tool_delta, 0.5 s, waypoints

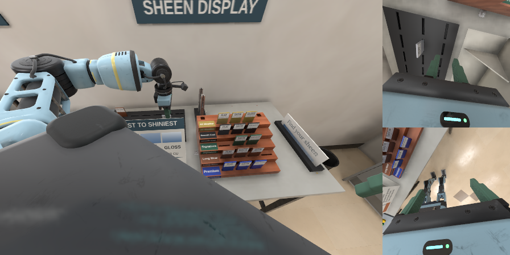R 362 244 41, 0 100 0, 84 0 -54, 110. L -110 406 462, 0 100 0, 4 0 -100, 31. Base. Head 33 47. Camera 588, 0 73 68, 100 0 0

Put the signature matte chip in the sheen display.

R500500500 L320481550500500504500 B500500500
